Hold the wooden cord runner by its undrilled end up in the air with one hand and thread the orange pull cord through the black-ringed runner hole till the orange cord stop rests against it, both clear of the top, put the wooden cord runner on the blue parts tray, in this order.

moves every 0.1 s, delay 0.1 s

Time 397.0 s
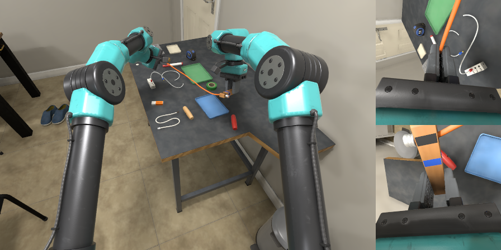C548 R550630414503593464427526563021 L475629470556560557458580457003

R492521519505483503500 L510520501495499505500
R491521520506482504500 L511520501495499505500
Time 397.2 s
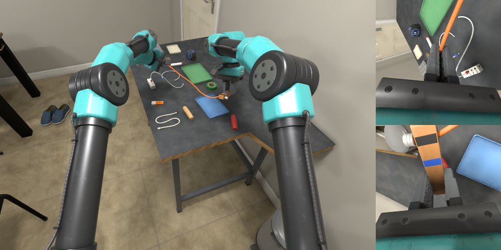C548 R548635418505594467419523554021 L477633470554563556456577454003

R491521521506482504500 L512521500495499505500
R491522521506482504500 L511521500495499505500
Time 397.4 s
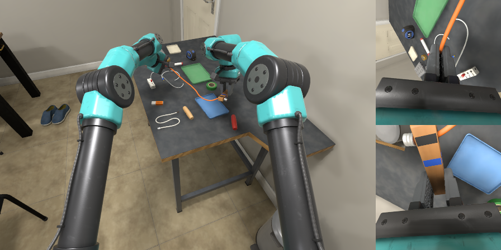C548 R546639422506596472412518543021 L479637470551567554454574451003

R491522521506483504500 L511521500495500504500
R491521520506483504500 L511520500495500504500
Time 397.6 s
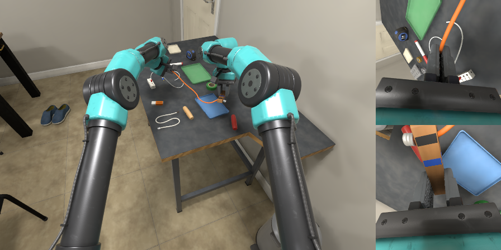C548 R545643426507597476407515534021 L481641470549570552452571449003

R491521520505482503500 L512521501495499505500
R491521520505482503500 L512521501495499505500
